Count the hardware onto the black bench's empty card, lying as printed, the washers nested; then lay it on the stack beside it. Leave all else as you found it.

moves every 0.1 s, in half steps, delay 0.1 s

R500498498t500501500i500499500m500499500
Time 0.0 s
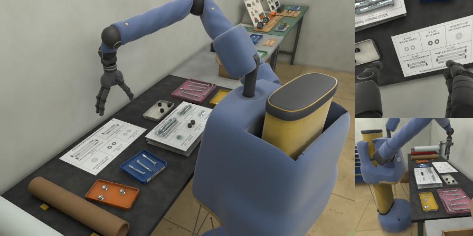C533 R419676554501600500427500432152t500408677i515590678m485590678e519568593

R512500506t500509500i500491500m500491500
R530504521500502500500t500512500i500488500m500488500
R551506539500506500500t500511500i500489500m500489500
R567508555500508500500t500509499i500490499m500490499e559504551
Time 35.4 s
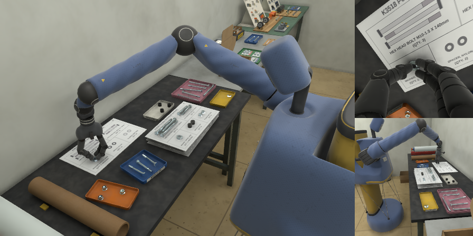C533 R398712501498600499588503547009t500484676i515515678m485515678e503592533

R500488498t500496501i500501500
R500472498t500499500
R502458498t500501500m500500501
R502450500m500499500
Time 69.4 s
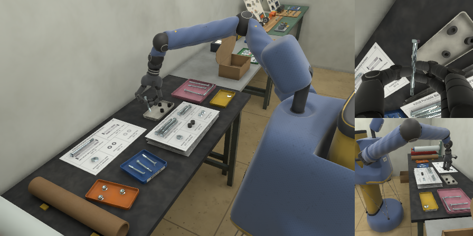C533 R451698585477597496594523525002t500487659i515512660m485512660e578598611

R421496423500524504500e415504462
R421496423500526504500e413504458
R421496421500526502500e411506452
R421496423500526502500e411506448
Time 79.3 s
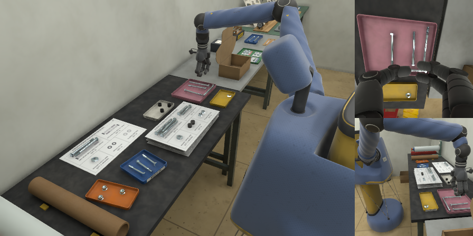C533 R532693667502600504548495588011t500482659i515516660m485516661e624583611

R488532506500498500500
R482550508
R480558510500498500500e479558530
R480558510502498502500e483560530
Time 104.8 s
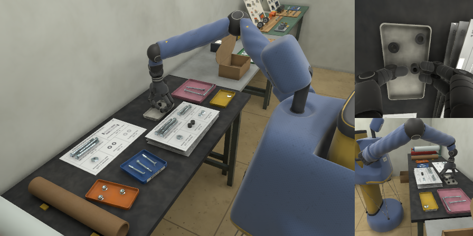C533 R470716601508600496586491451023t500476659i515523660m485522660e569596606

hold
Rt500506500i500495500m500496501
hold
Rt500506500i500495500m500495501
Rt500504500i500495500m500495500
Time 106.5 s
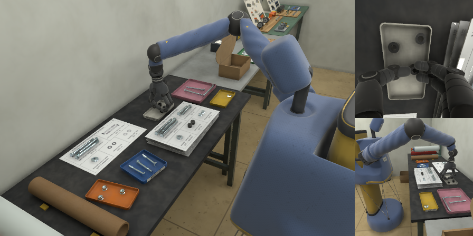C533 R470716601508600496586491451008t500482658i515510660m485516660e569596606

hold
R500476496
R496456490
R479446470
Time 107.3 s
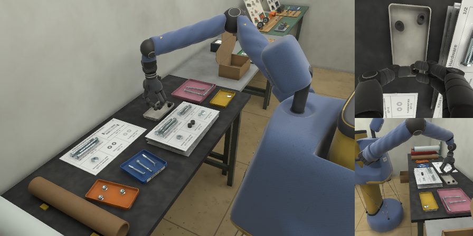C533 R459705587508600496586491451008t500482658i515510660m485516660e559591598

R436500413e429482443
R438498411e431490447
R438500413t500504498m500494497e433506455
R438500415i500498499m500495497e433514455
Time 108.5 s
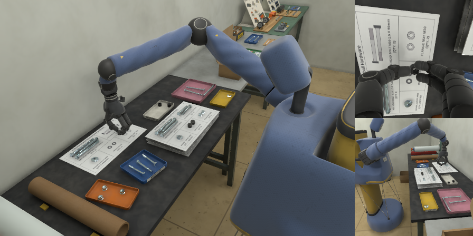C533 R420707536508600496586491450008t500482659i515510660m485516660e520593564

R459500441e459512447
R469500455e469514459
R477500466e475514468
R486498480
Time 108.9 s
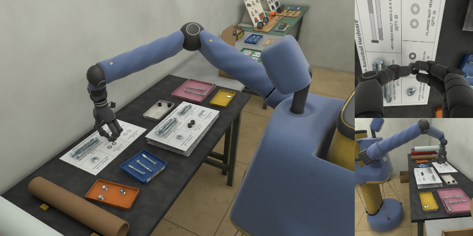C533 R412707525508600496586491450008t500482659i515510660m485516660e511595553

hold
hold
hold
Ri500499500m500494497
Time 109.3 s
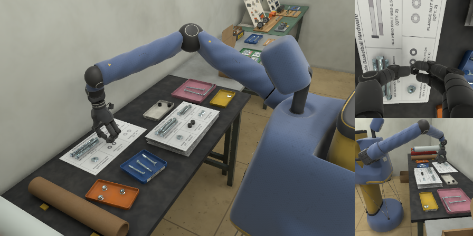C533 R411707523507600496586492450008t500482659i515510660m485516660e510595551

hold
R502498500
hold
hold
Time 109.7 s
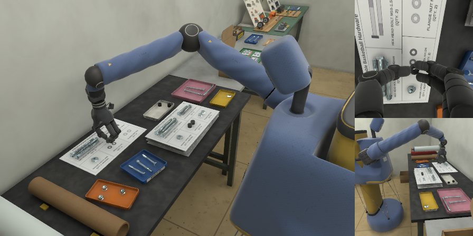C533 R411707523507600496586492450008t500482659i515510661m485516660e510595551

hold
R500512498
R500526498
R500534500
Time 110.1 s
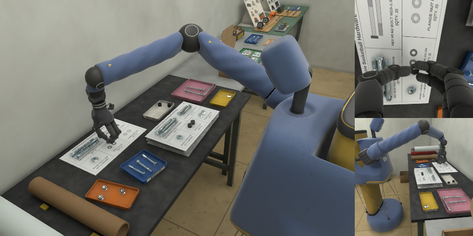C533 R411709523507600496586492450008t500482659i515510661m485516660e510596551

R502530500
R502522498
R502514498
R500506498
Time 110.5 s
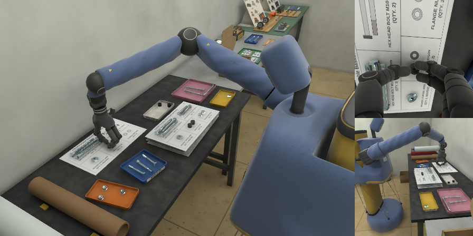C533 R411716523508600496586491450008t500482659i515510661m485516660e509600553

hold
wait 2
Rt500502499i500499500m500497498
Rt500501500i500499500m500499500
Rt500498500i500502500m500502500
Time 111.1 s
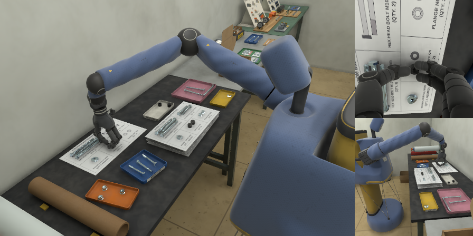C533 R411716523507600496586492450008t500482659i515510661m485516660e509601553

Rt500497500i500503500m500503500
Rt500495500i500505500m500505500
Rt500494500i500511500m500506500
Rt500497500m500504500
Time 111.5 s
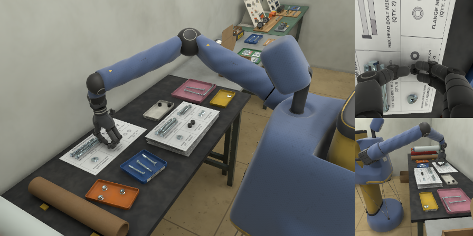C533 R411716523507600496586492450016t500478659i515513661m485519660e509601553

hold
hold
hold
R502486498
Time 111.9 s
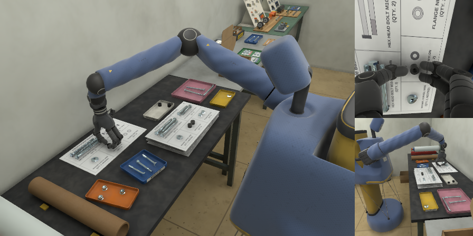C533 R411716523507600496586492450023t500476659i515522661m485522661e509601553

R504462502500502500500
R514446520500510500500
R529446551502522500500e536462527
R543462577502530500500e549460543
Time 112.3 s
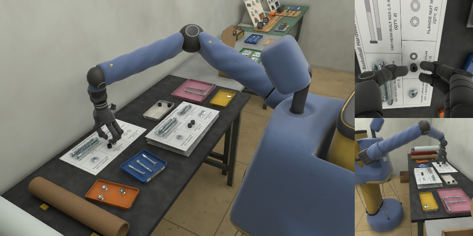C533 R412708527507600496584492446023t500476659i515522661m485522661e511597554

R550476593502532500500e555476561
R552488599502534500500e557496573
R554492601502534500500e559504575
R554494599502534502500e557506571
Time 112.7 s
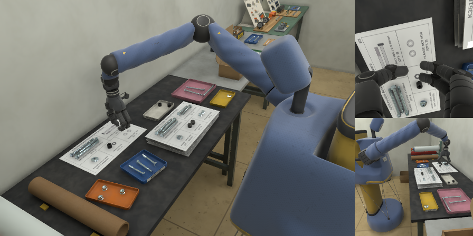C533 R424704549505600496566494425023t500476659i515522661m485522661e527591571

R554494599502534500500e559508567
R554494599504536500500e557508561
R554496599504536500500e557508557
R554494597502534500500
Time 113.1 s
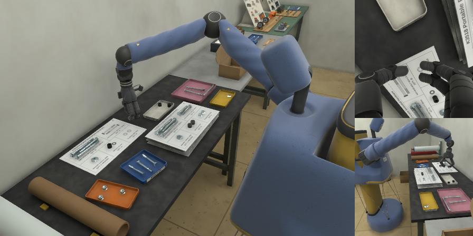C533 R434704568503600497547496412023t500476659i515522661m485522661e537591582

R554494599502534500500
R554494599504534500500
R552494597504534500500
R552492595504534500500e551508537
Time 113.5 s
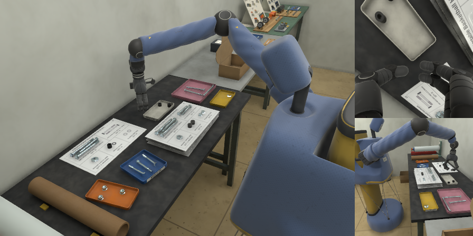C533 R447703592501600498521497402023t500476659i515522661m485522661e554593596

R552494595504534500500e549508533
R546494587504530500500e543510529
R541496575502526500500e538514527
R533494561502522500500e528512521
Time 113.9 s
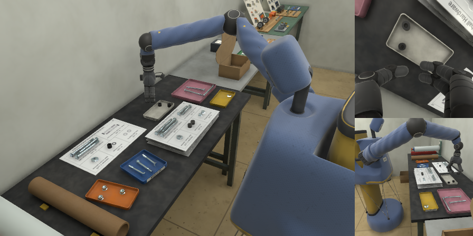C533 R456702609500600499501499400023t500476659i515522661m485522661e563594601

R527496547502516500500e520508514
R518496526502510500500
R508496510
R502496500502502500500
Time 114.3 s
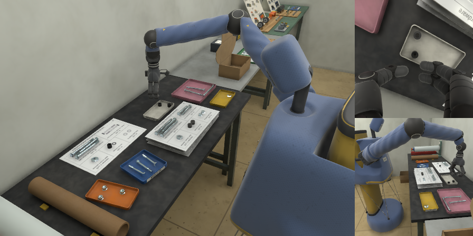C533 R461702618500600499490499400023t500476659i515522661m485522661e569595605

hold
hold
R514516494
R528536493
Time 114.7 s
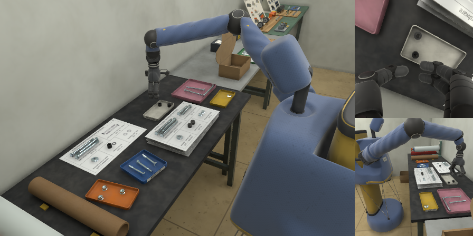C533 R462703618500600500490500401023t500476659i515522661m485522661e570595606

R530548495
R520548494
R508540496
R502528494
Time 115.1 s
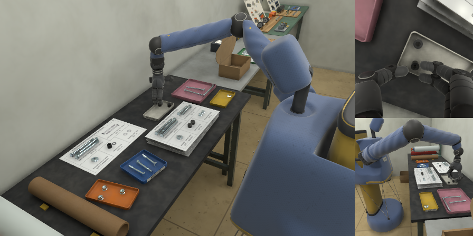C533 R467714618500600500490500401023t500476659i515522661m485522661e573601610

R502512496
R502502498
hold
hold
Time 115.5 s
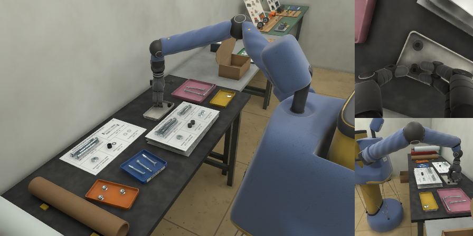C533 R467716617500600500490500401023t500476659i515522661m485522661e573602610

Rt500506500i500495500m500495500
Rt500507500i500494500
Rm500494500
Rt500504500i500494500m500494500
Ri500494500m500494500
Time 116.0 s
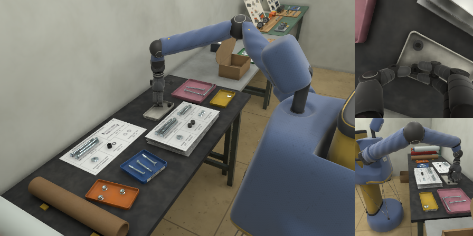C533 R467716618500600500490500401012t500483659i515517661m485517661e573602610

Rt500503500i500494500m500494500
Rt500499499i500499499m500499499
Rt500502498i500498498m500498498
Rt500504497i500497497m500497497
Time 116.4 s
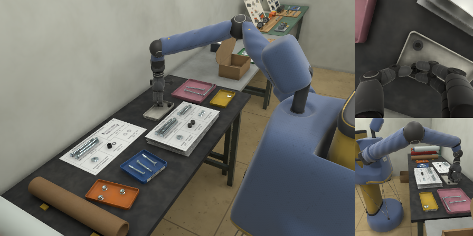C533 R467716617500600500490500401009t500482659i515514661m485515661e573602610

Rt500504497
Rt500505498i500496498m500495498
Rt500505498
hold
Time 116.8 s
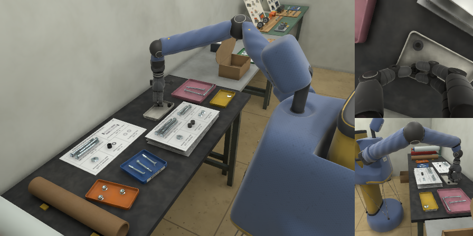C533 R467716618500600500490500401008t500483658i515513660m485515661e573602610

hold
R498474496
R496454490500496500500e494476486
R481446464500484500500
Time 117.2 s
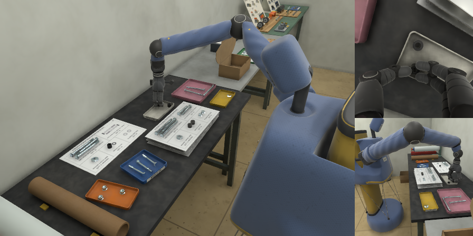C533 R467713617500600500490500401008t500483658i515513660m485515661e573599609

R465454435500472500500
R452472417502466498500
R446488407500464498500
R444498403500462500500m500494497e437490463
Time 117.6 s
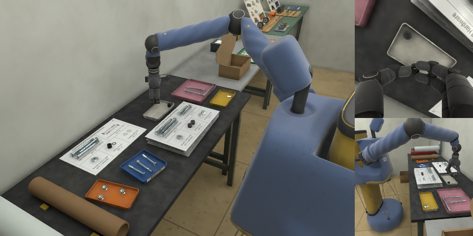C533 R459705604500600500510500401008t500483658i515513660m485515661e564594602

R446500403500462500500e439490461
R446500403500464500500e437494459
R444502403500464500500e437498457
R444500403500464502500e437498455
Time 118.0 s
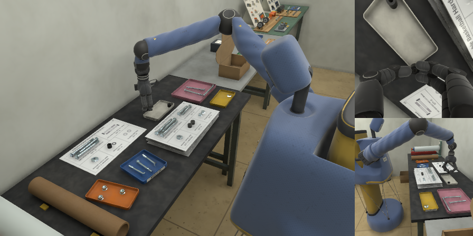C533 R447706584501600500537500407008t500483658i515513660m485515661e551591593

R446500403500462502500e437500453
R446500403498462500500e437500449
R446500403498462500500
R444500403500464500500
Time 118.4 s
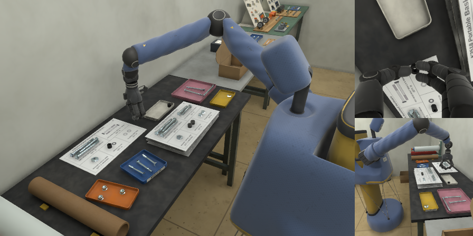C533 R435706564501600500561500421008t500483658i515513660m485515661e537590581

R444500403500464502500
R448502407500464502500
R450500413500466502500t500504498i500497499m500494496e445500437
R457500423500472500500
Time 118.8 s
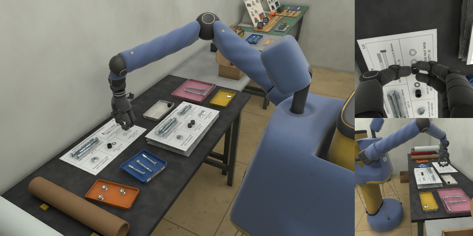C533 R423707544500600500580500440008t500483658i515513660m485515661e525590568

R463498433500476500500
R471500447500480502500
R479498462500484502500
R488498478
